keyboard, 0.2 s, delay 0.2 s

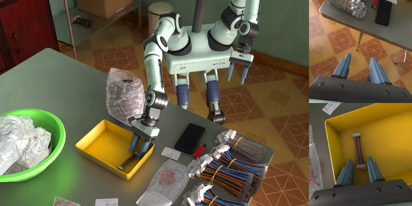R -65 1006 862, -36 83 -43, -77 0 64, 36. L 365 898 1189, -22 83 -52, -92 0 40, 49. Camera 1029, 0 66 75, 100 -1 0

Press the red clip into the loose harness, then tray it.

R> d8 r34 w9 z3
